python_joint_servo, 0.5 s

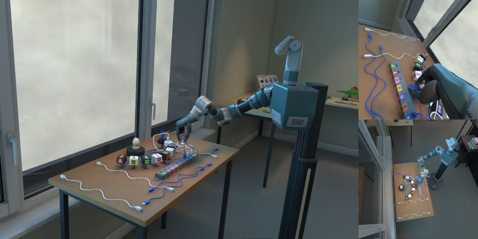R joints 50 25 -49 104 29 -87 47, 591 -20 173, 3 6 -100, 99 12 4, 5, tips 19 32 124, 16 59 125, 6 45 63, -10 43 56, -22 42 51. Torso joints 730. Base. Camera 744 1562 714, -8 -96 -26, -100 6 7
arm.servo_j([0.871, 0.439, -0.857, 1.814, 0.503, -1.514, 0.813])
arm.gripper.move(0.005)
arm.move_thumb(0.019, 0.032, 0.124)
arm.move_index(0.016, 0.059, 0.125)
arm.move_middle(0.006, 0.045, 0.063)
arm.move_ring(-0.010, 0.043, 0.056)
arm.move_little(-0.022, 0.042, 0.051)
torso.move(0.730)
base.move(0.000, 0.000, 0.000)

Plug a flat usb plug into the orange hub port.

arm.servo_j([0.950, 0.507, -1.007, 1.846, 0.478, -1.466, 0.470])
arm.gripper.move(0.000)
arm.move_thumb(0.019, 0.044, 0.121)
arm.move_index(0.018, 0.049, 0.122)
arm.move_middle(0.006, 0.044, 0.063)
arm.move_little(-0.021, 0.042, 0.051)
